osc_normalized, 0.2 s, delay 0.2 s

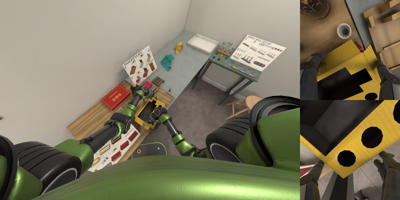R 341 -49 872, 1 1 -100, 19 -98 -1, 126, tips 0 -72 146, 12 76 145, -12 67 148. L 574 -75 874, 0 -2 -100, 20 -98 2, 126, tips 0 72 146, 12 -67 149, -12 -76 145. Base. Camera 94 -9 1783, 47 -6 -88, -13 -99 0

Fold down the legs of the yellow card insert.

[0.011, 0.000, -0.007, 0.010, -0.045, 0.001, -0.79, 0.000, 0.015, 0.003, 0.000, -0.007, 0.004, 0.000, -0.006, 0.002, -0.006, -0.004, -0.013, -0.011, 0.045, 0.002, -0.76, 0.000, 0.000, 0.000, 0.000, 0.000, 0.000, 0.000, 0.000, 0.000, 0.000, 0.000, 0.000]
